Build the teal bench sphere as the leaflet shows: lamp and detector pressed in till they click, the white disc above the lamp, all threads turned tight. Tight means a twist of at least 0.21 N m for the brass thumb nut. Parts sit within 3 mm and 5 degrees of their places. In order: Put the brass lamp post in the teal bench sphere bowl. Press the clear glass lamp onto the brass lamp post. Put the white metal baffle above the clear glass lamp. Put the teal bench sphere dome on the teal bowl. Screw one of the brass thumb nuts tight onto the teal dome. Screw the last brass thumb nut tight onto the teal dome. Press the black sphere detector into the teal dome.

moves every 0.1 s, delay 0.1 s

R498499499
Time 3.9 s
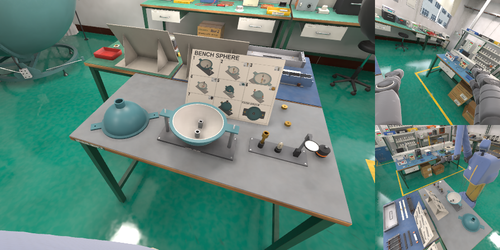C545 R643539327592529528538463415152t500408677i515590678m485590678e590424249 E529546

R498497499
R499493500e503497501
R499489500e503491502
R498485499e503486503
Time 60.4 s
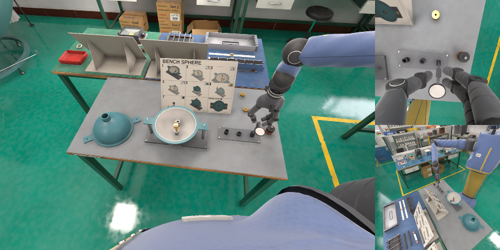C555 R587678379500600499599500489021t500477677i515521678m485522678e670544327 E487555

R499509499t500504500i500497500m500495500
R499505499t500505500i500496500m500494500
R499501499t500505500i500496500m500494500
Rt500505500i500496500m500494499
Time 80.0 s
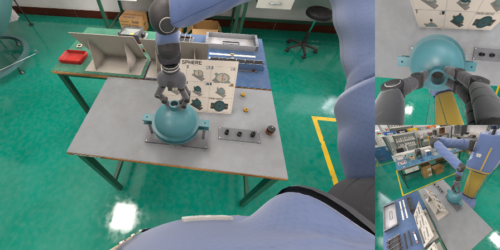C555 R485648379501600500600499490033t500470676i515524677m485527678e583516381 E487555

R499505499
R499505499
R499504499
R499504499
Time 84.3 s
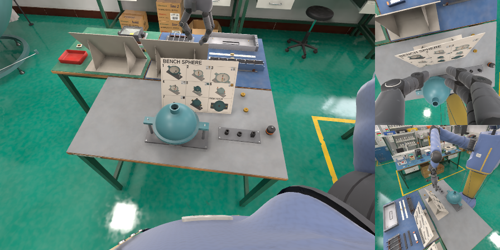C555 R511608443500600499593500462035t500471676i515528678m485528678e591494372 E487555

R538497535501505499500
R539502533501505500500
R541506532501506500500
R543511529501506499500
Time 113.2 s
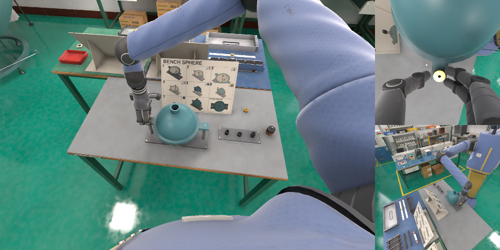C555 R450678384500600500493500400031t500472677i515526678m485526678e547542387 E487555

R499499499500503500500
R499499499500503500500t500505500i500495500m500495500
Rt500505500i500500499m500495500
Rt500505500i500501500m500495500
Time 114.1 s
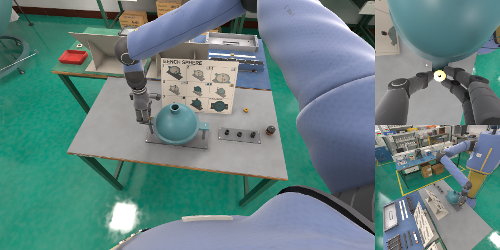C555 R450678384500600500490500400017t500481676i515523678m485519678e547543387 E487555

R500498499500518500500t500522490
R500498499501519500500i500482494m500484494e502506500
R500498499501520500500
R499498499500520500500
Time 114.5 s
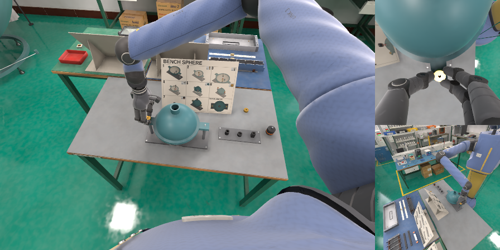C555 R450678384500600500468500405014t500483676i515521677m485517677e548545387 E487555

R499498499500520500500
R499498499500520500500
R499498499500520500500
R499498499500520500500
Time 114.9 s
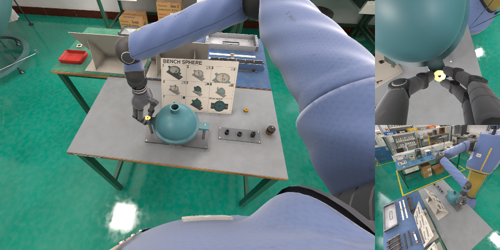C555 R450678384500600500442500419014t500483676i515521678m485517677e550548387 E487555

R499498500500516500500
R499498500501509500500e500500500
hold
hold
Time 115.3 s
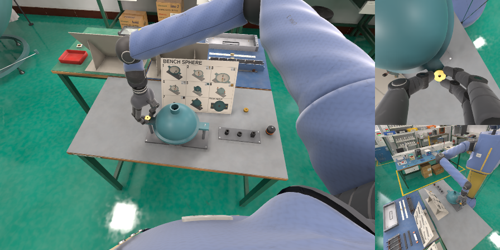C555 R450678384500600500426500433014t500482676i515521678m485517677e550550387 E487555

hold
R498498500500497500500t500512495i500490497m500491497
R499498499500493500500t500501500i500499500m500499500
R499498499500490500500t500499500i500501500m500501500
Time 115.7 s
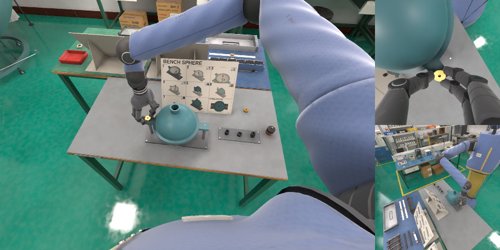C555 R450679384500600500427500432014t500482676i515521678m485517677e550550387 E487555

R499499499501489500500t500498500i500502500m500503500
R499499499501489500500t500497500i500503500m500504500
R499499499500489500500t500493500i500505500m500507500
R499499499500493500500t500493500i500506500m500508500
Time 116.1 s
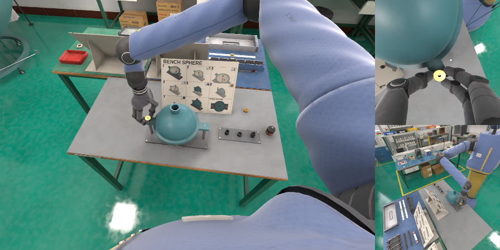C555 R450679384500600500439500421020t500479676i515524678m485520678e550548387 E487555

Ri500506500m500506500
Ri500501500m500503500
Ri500498500
R499497498i500497500
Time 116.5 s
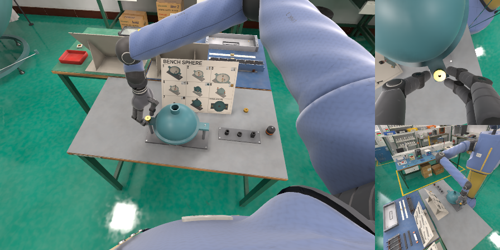C555 R450679384500600500444500417033t500473676i515530678m485527678e550548387 E487555

R500487498501500500500
R501474498503499500500t500498500i500501500m500502500
R505461499508497501500i500501500e509469499
R510452500513495502500t500498500
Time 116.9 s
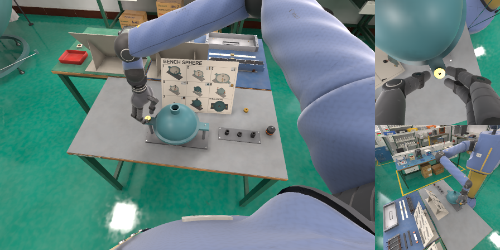C555 R450673384499600502444502417033t500472676i515527678m485527678e551545387 E487555

R519450501515494502500
R528453503516494502500
R536459507516494502500
R540465509515495501500e542473492
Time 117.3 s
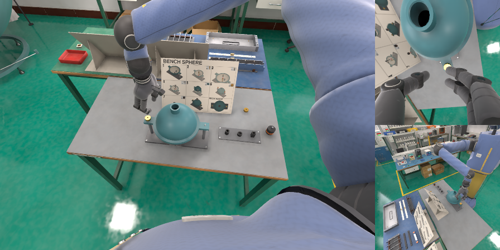C555 R459652386495597523451518415036t500470676i515528678m485529678e561527386 E487555

R544471510514495500500e545478491
R547475510514495500500e550483489
R549480511513495500500e555491487
R551485512511495499500e559497484
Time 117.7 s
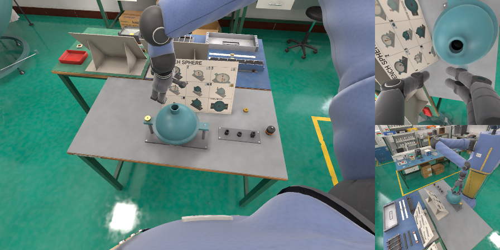C555 R477640392490590543457535417036t500470676i515528678m485529678e581517382 E487555

R552488512510495498500e564501481
R553491512509495498500e565509478
R552494513508495498500e568514474
R552498513507495497500e571517469
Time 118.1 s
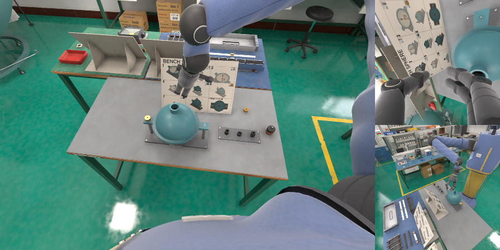C555 R500634398487582555464548420036t500470676i515528678m485529678e607516374 E487555

R552501513505496497500e573520463
R552502514503496497500e572524458
R551506513502495497500e569526454
R551509513501495496500e562525453
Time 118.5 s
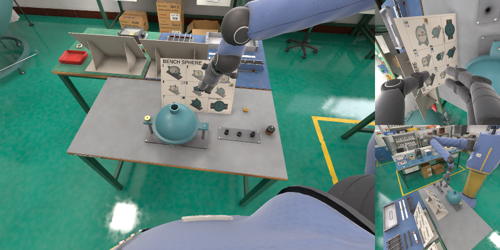C555 R523635405487579560472555421036t500470676i515528678m485529678e635524359 E487555

R550512514499495496500e554521453
R549514514497495496500
R548517514495495496500
R548521513494495495500
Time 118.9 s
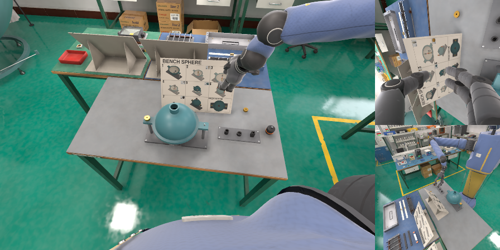C555 R545640412487581558482555419036t500470676i515528678m485529678e657532341 E487555

R545525513493495495500e520512477
R543529512491495495500e512509486
R539533512490495495500e506507493
R537536511489495495500e499506502
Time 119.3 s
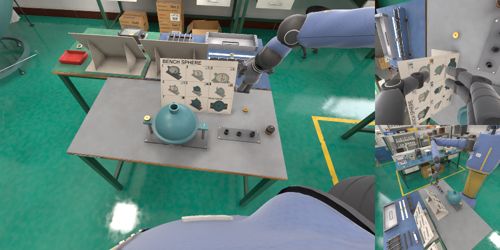C555 R565652418489588547492546412036t500470676i515528678m485529678e666537332 E487555

R533539510488495494500
R529543509487495494500
R523547508486495495500
R518548507485494495500e471509534
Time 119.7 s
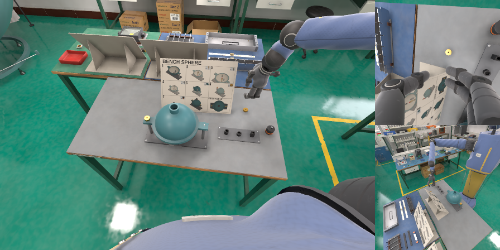C555 R580670422493595529503529404036t500470676i515528678m485529678e663540336 E487555

R513546505486494495500e467509536
R508541503487495495500
R504533501490497496500e472519527
R501523501493498498500e482523517
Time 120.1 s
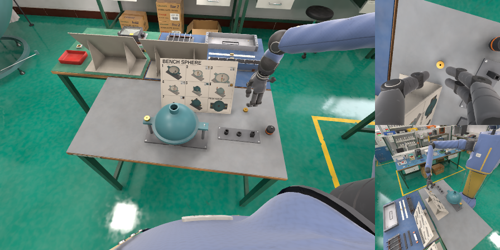C555 R587691424498600507512507401036t500470676i515528678m485529678e650544350 E487555

R501516499496499499500e489520510
R500512498e493513506
R499505499
R499503498
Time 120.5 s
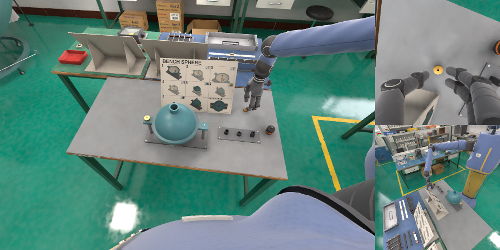C555 R587700424500600500514500401036t500470676i515528678m485529678e645550354 E487555

R499500499
hold
hold
hold
